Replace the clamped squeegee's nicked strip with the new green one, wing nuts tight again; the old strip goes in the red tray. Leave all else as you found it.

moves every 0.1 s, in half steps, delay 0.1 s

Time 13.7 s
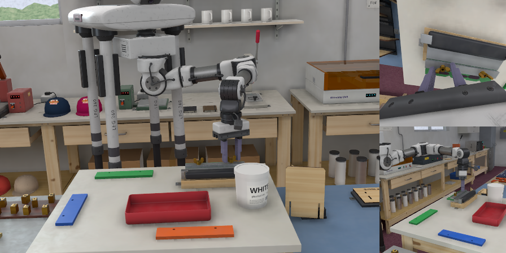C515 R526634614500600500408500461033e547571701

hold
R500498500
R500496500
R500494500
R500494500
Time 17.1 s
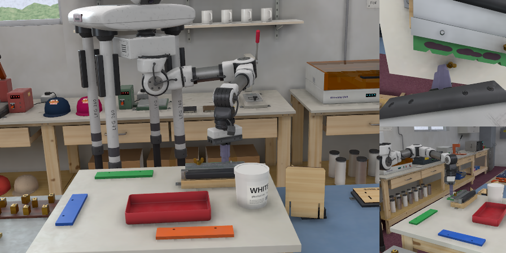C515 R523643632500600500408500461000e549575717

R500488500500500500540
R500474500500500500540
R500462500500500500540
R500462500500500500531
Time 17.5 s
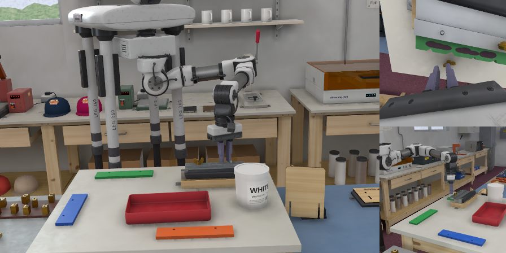C515 R523640632500600500408500461023e549574718

R500472500
R500484500
hold
hold
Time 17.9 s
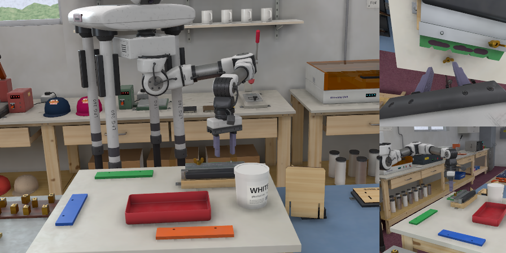C515 R523635632500600500408500461047e549571718

hold
R500488500
R498474499
R490458490500506500500
R474454478500514500500
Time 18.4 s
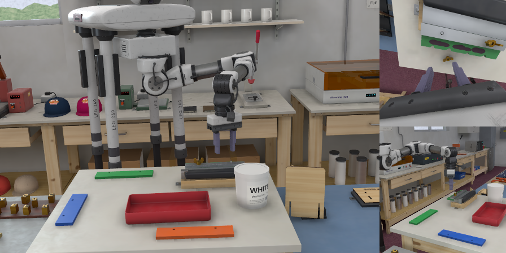C515 R522631632500600500408500461047e549569718

R450468460500526500500
R429486444500534500500
R421496436500540500500
R422500437500538500500
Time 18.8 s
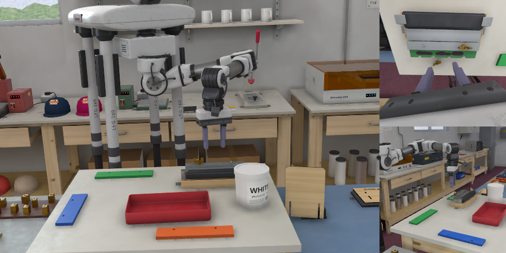C515 R511625623500600500402500480047e548566708

R439502452500530500500
R460502470499520502500
R481500486497510500500
hold
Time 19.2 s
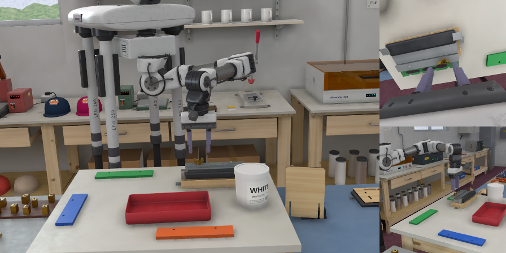C515 R500626614500600500400500499047e544567693

R498500499500500500500
hold
hold
R502506501
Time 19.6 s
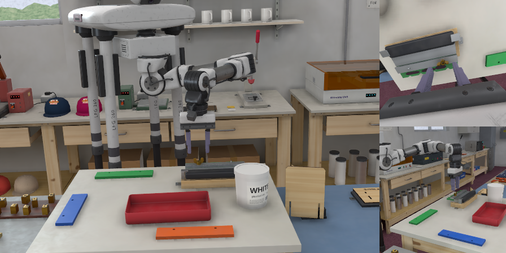C515 R500626614500600500400500500047e544567692

R502512501
R500524500500502500500
R498534499
R498536499500502500500
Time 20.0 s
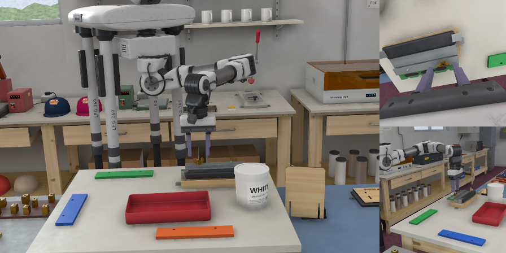C515 R500629614500600500400500500047e544568692

R500530500
R500520500
R500510500
hold
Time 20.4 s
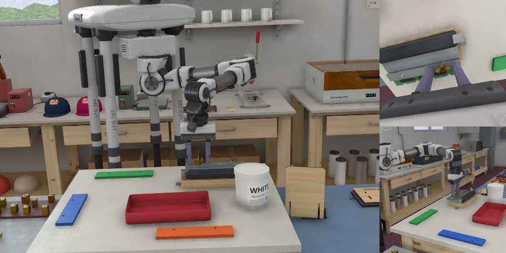C515 R500635614500600500400500501047e545571691

hold
R500500500500500500473
hold
hold
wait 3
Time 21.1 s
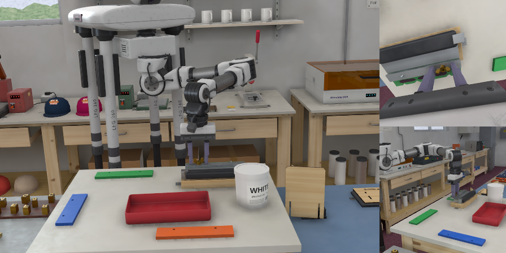C515 R500635614500600500400500501033e545572691

R502500501500494500500
R502500501500454500500
R502500501501420498500
R502500501501434498500
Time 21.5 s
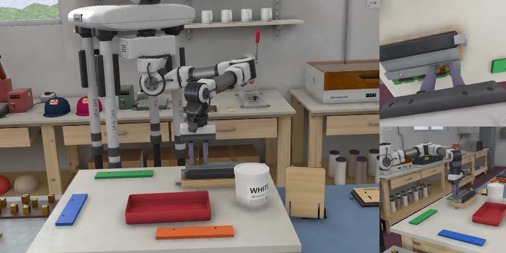C515 R500635614500600499402500481033e545570691

hold
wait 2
R502500501501500498515
hold
hold
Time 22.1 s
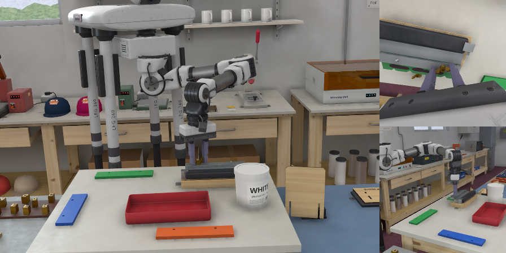C515 R500635614500600499408500461033e545570691

hold
R500500500500500500500
hold
R503496490
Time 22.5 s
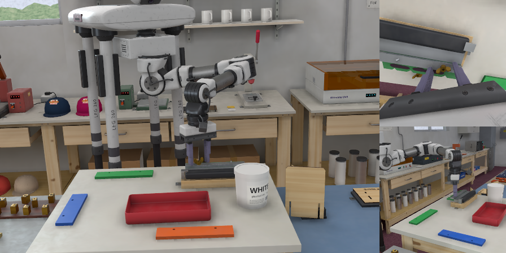C515 R500635614500600499408500461048e545570691

R509492474
R504488468
R486490475
R475492496
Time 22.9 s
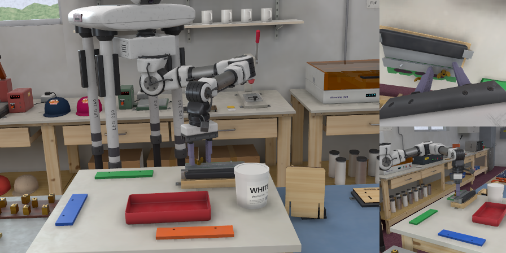C515 R501633609500600499408500461048e544569689

R481496526
R483498542
R474498545
R464498528
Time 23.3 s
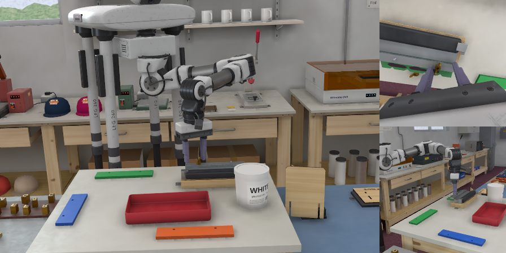C515 R495632615500600499408500461048e544568690

R460500503
R467500480
R480500463
R500500453
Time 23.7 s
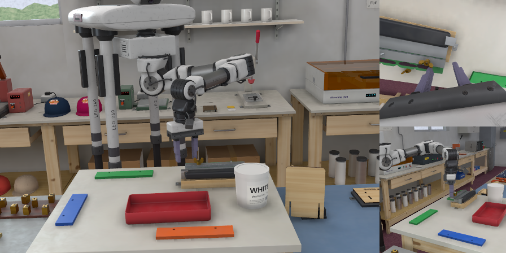C515 R489632614500600500408500461048e543568687

R519500452
R532500464
R541500486
R537500510
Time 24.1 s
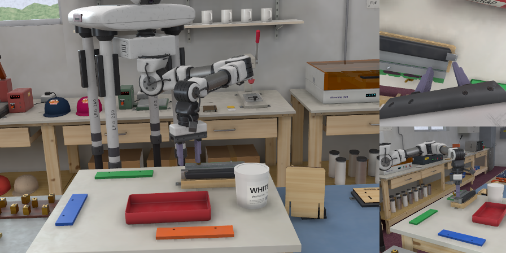C515 R493632606500600500408500461047e540568681

R527500530
R510500543
R491500548
R473500542
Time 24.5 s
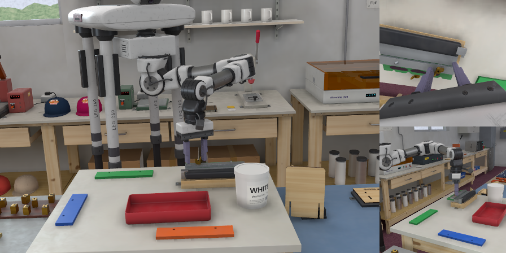C515 R497632612500600499408500461047e543568688

R461498526
R462498501
R466500479
R480500463
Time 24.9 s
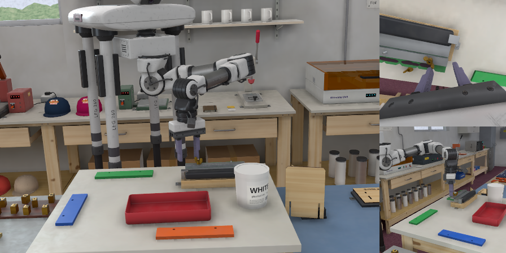C515 R491632616500600499408500461048e543567689

R499500452
R520500453
R535500464
R540500487
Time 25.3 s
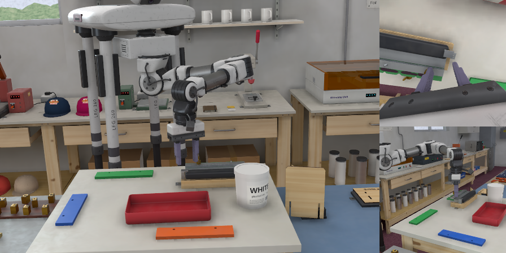C515 R492632606500600500408500461047e540568682

R537500510
R527500530
R511500546
R488500549
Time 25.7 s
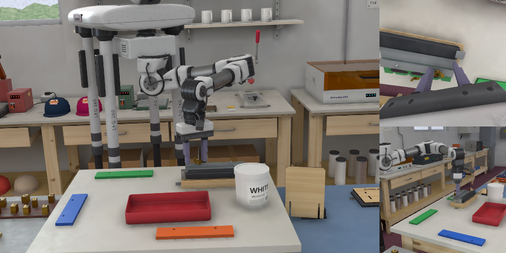C515 R498632609500600499408500461047e542568686

R472500544
R462498524
R460498500
R468500476
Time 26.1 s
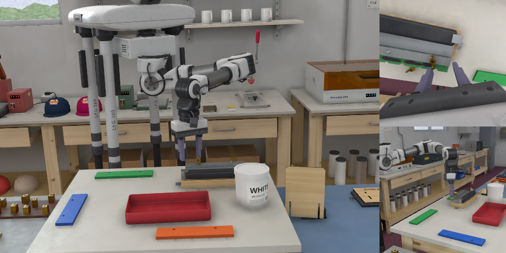C515 R492632616500600499408500461048e544567690

R481500458
R500500453
R519500454
R534500468
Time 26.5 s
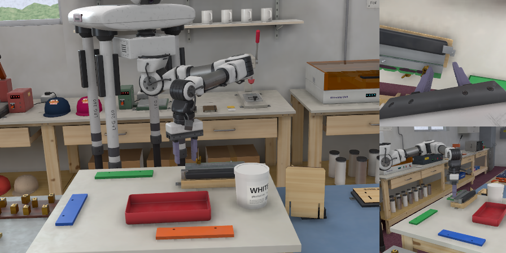C515 R490631609500600500408500461048e541567683

R541500488
R536500512
R524500531
R505500544
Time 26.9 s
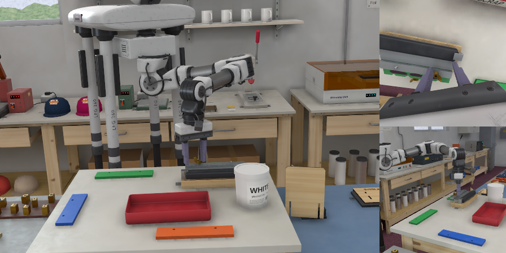C515 R497631608500600500408500461048e542568684

R488498549
R473498540
R462498521
R461500498
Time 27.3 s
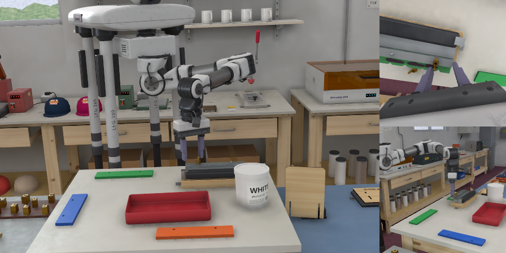C515 R494631616500600499408500461048e544567691

R468500476
R484500461
R503500452
R522500457
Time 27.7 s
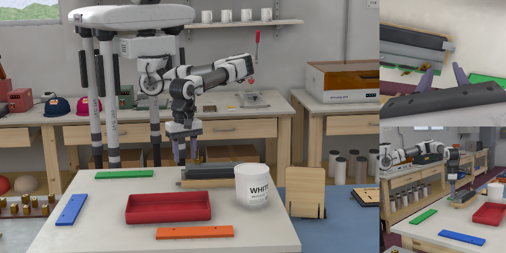C515 R489631611500600500408500461048e542567684

R536500469
R540500490
R535500514
R525500524
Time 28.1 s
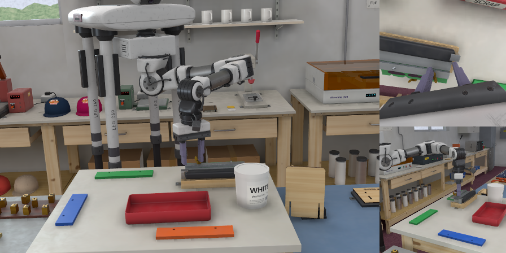C515 R496631606500600500408500461047e541568683

R512500521
R508500513
R514500511
R518504513
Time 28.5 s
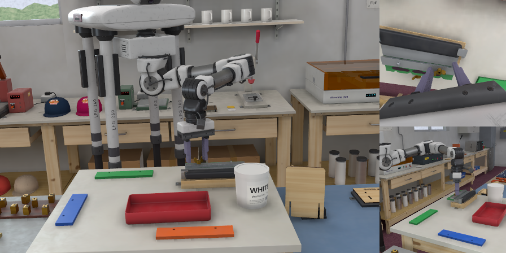C515 R499631610500600499408500461048e543568688

R508510519
R498512516
R496510512
R498508506
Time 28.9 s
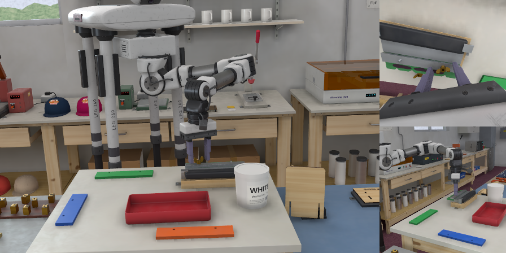C515 R500633613500600499408500461048e544568691

hold
hold
R500500500500500500473
hold
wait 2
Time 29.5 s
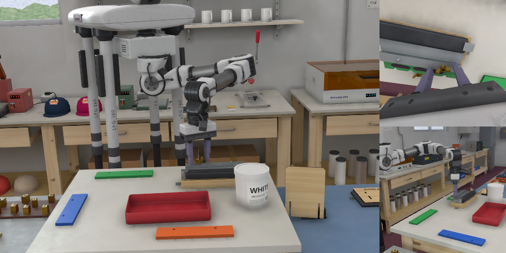C515 R500634614500600499408500461048e544569691

hold
R500500500
hold
R500498500
R500496500
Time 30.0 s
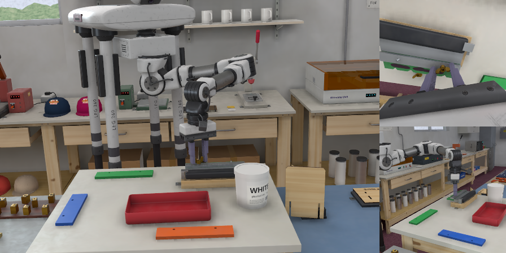C515 R500634614500600499408500461033e544569691

R500494500
R500494500
hold
hold
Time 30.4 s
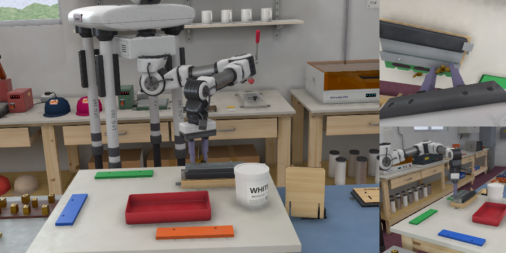C515 R500633614500600499408500461033e544568691

hold
R500494500
R500488503
R499482514
R497478530
